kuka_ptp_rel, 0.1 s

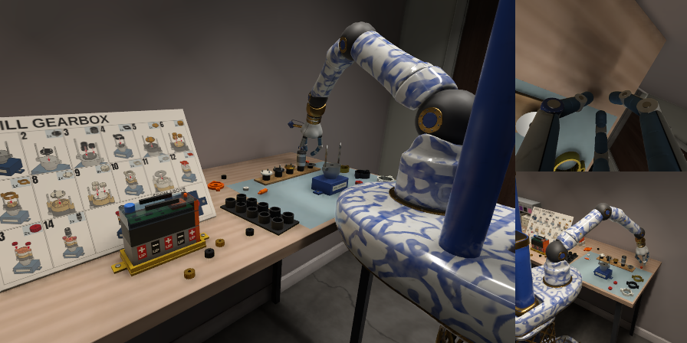R joints 9 53 -15 74 14 34 53, 684 -210 53, 31 -16 -94, 15 -97 21, 28, tips 0 -22 147, 19 11 147, -19 11 147. Torso joints 594. Base. Camera -203 594 332, 81 -50 -30, -52 -85 2

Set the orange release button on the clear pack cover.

PTP_REL {A1 1.67, A2 3.20, A3 0.99, A4 -7.49, A5 -0.51, A6 8.90, A7 -1.83}
